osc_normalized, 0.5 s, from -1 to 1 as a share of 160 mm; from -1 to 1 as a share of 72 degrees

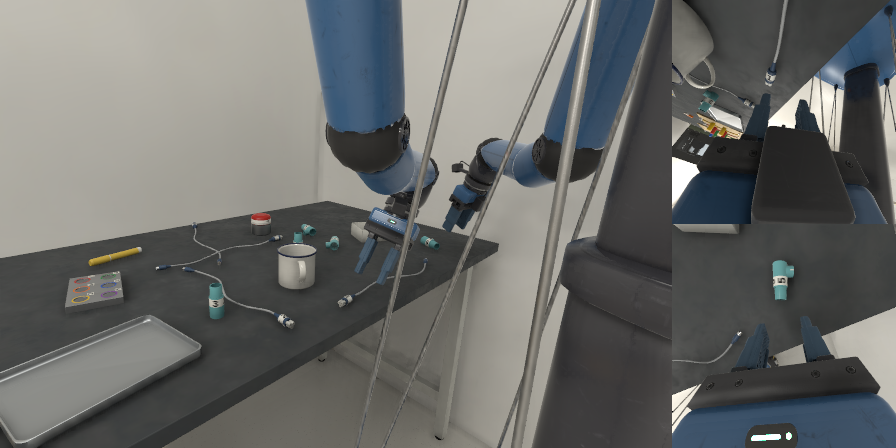R 536 -397 94, 39 4 -92, 15 -99 2, 46. L 357 -28 72, -10 48 -87, -78 -59 -23, 38. Base. Camera -226 326 361, 87 -41 -27, -41 -91 5

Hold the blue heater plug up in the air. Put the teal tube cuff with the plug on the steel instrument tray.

[0.238, 0.039, -0.156, 0.022, -0.082, -0.100, 0.03, -0.071, -0.002, -0.063, 0.034, 0.026, -0.071, 0.19, 0.000, 0.000, 0.000]
